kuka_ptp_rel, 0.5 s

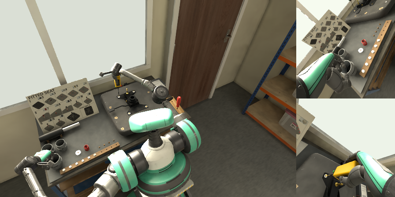R joints 130 2 -92 38 -109 82 -136, 749 -56 1025, 4 -12 -99, 98 -18 6, 36, tips 15 20 124, 20 71 125, 4 71 125, -13 70 122, -28 86 110. L joints 85 120 -62 104 128 -67 -46, 391 521 906, 0 1 -100, -87 49 0, 10, tips 17 -29 106, 18 -65 107, 6 -43 74, -10 -40 66, -21 -39 59. Torso joints 113. Base. Camera -294 310 1914, 60 -38 -71, -52 -86 2

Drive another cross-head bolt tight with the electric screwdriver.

R: PTP_REL {A1 -0.24, A2 0.16, A3 -0.13, A4 0.36, A5 -0.10, A6 -0.17, A7 0.28}
R: GRIP(20.2)
L: PTP_REL {A1 -0.03, A2 -0.10, A3 -0.02, A4 -0.11, A5 -0.02, A6 0.00, A7 -0.03}
L: GRIP(10.2)
